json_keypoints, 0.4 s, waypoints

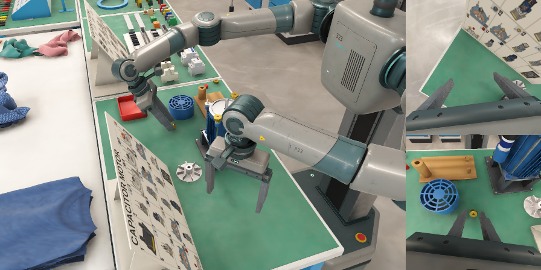R 687 -167 850, -48 14 -87, 27 96 0, 39. L 631 291 950, 1 0 -100, 71 -71 1, 122. Base. Camera 878 769 1621, -24 -71 -66, -95 32 0
{"right": {"points": [744.8, -184.0, 953.3, 679.0, -195.7, 849.4, 695.0, -139.0, 849.6]}, "left": {"points": [630.5, 291.9, 1069.5, 681.0, 241.3, 950.0, 581.2, 341.6, 949.1]}, "base": [0.0, 0.0, 0.000]}

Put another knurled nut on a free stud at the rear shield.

{"right": {"points": [740.7, -182.3, 945.3, 674.8, -194.1, 841.4, 690.7, -137.5, 841.5]}, "base": [-0.1, 0.2, 0.000]}
